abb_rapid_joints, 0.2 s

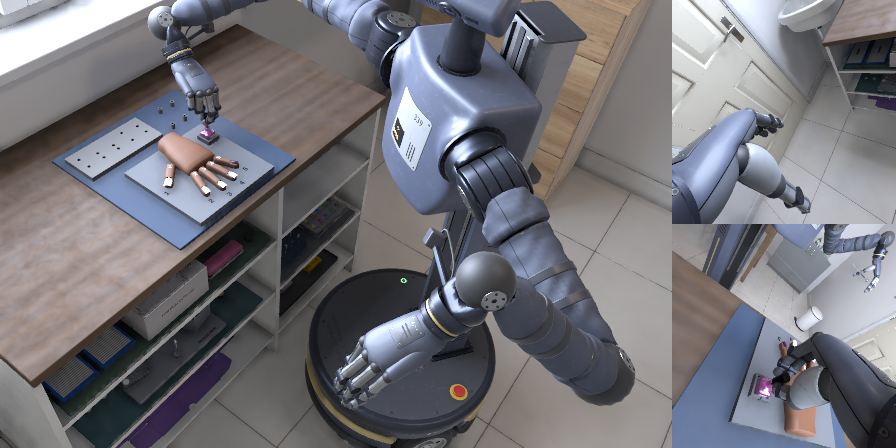R joints 98 67 -111 82 139 -87 -111, 455 -357 85, 1 15 -99, -45 88 13, 6, tips 15 36 125, 23 57 125, 6 56 126, -10 43 56, -22 42 51. L joints -27 67 68 127 83 -97 16, 351 458 232, 0 0 -100, -100 0 0, 96, tips 15 12 123, 21 -106 124, 4 -106 125, -13 -107 122, -28 -104 102. Torso joints 578. Base. Camera 622 866 1032, -27 -63 -73, -95 31 8
T_ROB_R: MoveAbsJ [98.2,67.2,-110.9,81.7,139.5,-87.1,-111.4], vmax, fine, tool0;
T_ROB_R: g_MoveTo 5.8;
T_ROB_R: Set_thumb [14.5,35.9,124.6];
T_ROB_R: Set_index [23.4,57.0,124.7];
T_ROB_R: Set_middle [5.7,56.5,125.7];
T_ROB_R: Set_ring [-10.0,43.2,55.9];
T_ROB_R: Set_little [-21.7,41.5,51.0];
T_ROB_L: MoveAbsJ [-27.2,67.3,67.6,126.7,83.3,-97.1,15.6], vmax, fine, tool0;
T_ROB_L: g_MoveTo 96.0;
T_ROB_L: Set_thumb [15.0,12.0,123.1];
T_ROB_L: Set_index [21.1,-105.7,124.2];
T_ROB_L: Set_middle [4.0,-106.2,125.3];
T_ROB_L: Set_ring [-12.5,-106.9,121.5];
T_ROB_L: Set_little [-28.1,-104.4,102.2];
Set_torso [577.8];
Set_base [0.0,0.0,0.0];

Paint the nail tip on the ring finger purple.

T_ROB_R: MoveAbsJ [96.5,67.0,-110.7,81.2,139.2,-86.2,-112.5], vmax, fine, tool0;
T_ROB_R: g_MoveTo 0.0;
T_ROB_R: Set_thumb [15.1,46.3,121.5];
T_ROB_R: Set_index [22.2,51.8,122.9];
T_ROB_R: Set_middle [5.6,51.5,123.6];
T_ROB_R: Set_ring [-10.2,43.5,55.7];
T_ROB_R: Set_little [-21.1,41.1,51.3];
T_ROB_L: MoveAbsJ [-27.2,67.3,67.6,126.8,83.2,-97.1,15.6], vmax, fine, tool0;
Set_base [0.1,0.0,0.0];
